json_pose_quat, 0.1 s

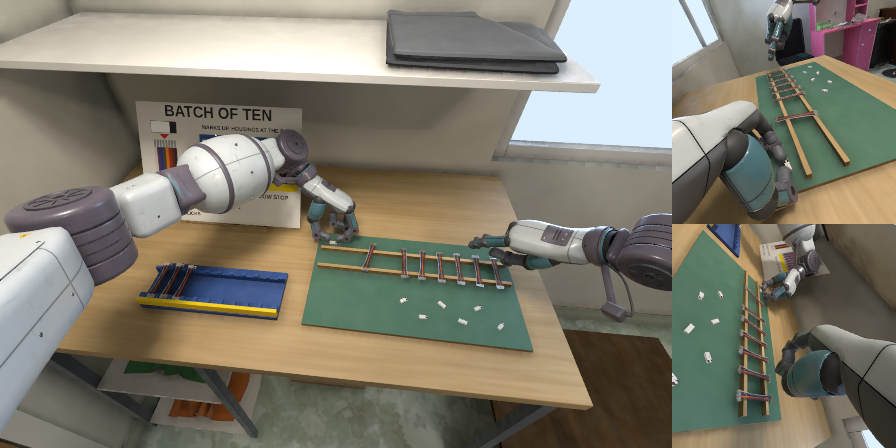R 633 -375 88, 41 -10 -91, 57 80 17, 0, tips 44 96 117, 40 136 149, 7 50 81. L 751 2 7, -35 -1 -94, 9 99 -5, 3, tips 26 -40 133, 27 -71 136, 9 -55 79. Base. Head 0 46. Camera 201 0 631, 70 0 -72, 0 -100 0
{"right": {"position": [0.633, -0.375, 0.088], "rotation": [0.216, 0.314, 0.924, 0.017], "gripper": 0.000, "thumb": [0.044, 0.096, 0.117], "index": [0.040, 0.136, 0.149], "middle": [0.007, 0.050, 0.081]}, "left": {"position": [0.751, 0.002, 0.007], "rotation": [0.179, -0.048, -0.983, 0.015], "gripper": 0.003, "thumb": [0.026, -0.040, 0.133], "index": [0.027, -0.071, 0.136], "middle": [0.009, -0.055, 0.079]}, "base": [0.000, 0.000, 0.000], "head": [-0.001, 0.798]}

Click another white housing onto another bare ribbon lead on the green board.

{"right": {"index": [0.041, 0.136, 0.149], "middle": [0.007, 0.050, 0.080]}, "left": {"position": [0.752, 0.003, 0.004], "gripper": 0.000, "thumb": [0.023, -0.044, 0.131], "index": [0.028, -0.066, 0.133]}}
